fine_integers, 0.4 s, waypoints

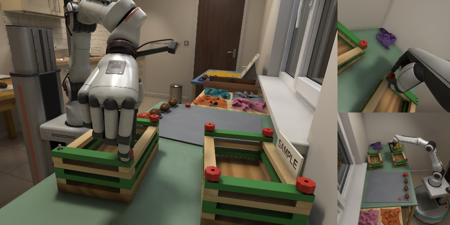R 531 -540 131, 0 0 -100, 19 -98 0, 16, tips 22 41 176, 23 93 177, 9 64 99, -14 59 88, -31 57 79. Base. Camera 689 -908 347, -18 93 -32, 98 20 4
53062,-53989,13103,-31267,-2972,-69,1577,2162,4112,17555,2343,9280,17749,937,6359,9861,-1399,5910,8804,-3073,5720,7911,0,0,0

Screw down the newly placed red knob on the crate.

53059,-54013,13132,-31269,-2971,-66,0,516,5361,17566,3922,8005,17712,931,6354,9785,-1409,5921,8776,-3071,5772,7859,0,-15,-1
